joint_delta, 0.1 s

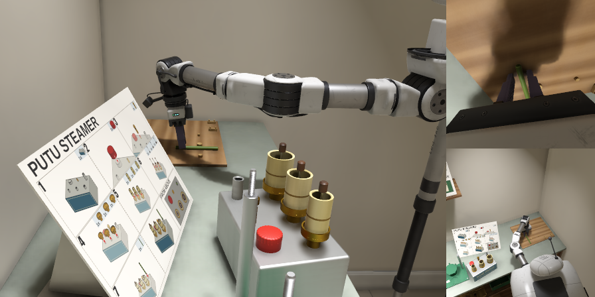R joints -22 89 89 56 84 97 -47, 870 -83 33, -16 -4 -99, 22 -97 1, 26. Torso joints 597. Camera 585 1030 473, 13 -92 -37, -99 -16 6

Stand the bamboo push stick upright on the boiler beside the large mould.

R499496502502502495499500
